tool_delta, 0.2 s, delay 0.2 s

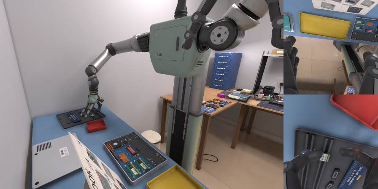R -343 426 914, -2 100 -2, -46 -3 -89, 29, tips 0 -24 129, 23 103 129, 0 22 130, -23 102 129. L 150 -32 256, 0 100 0, -64 0 77, 126, tips 0 76 145, 23 -74 147, 0 -74 147, -23 -74 147. Base. Camera 482, 1 28 96, 100 -3 0

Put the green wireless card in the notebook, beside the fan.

R444478524498499540499t500499500i500500500m500500500r500499501 L501501500 B500500500
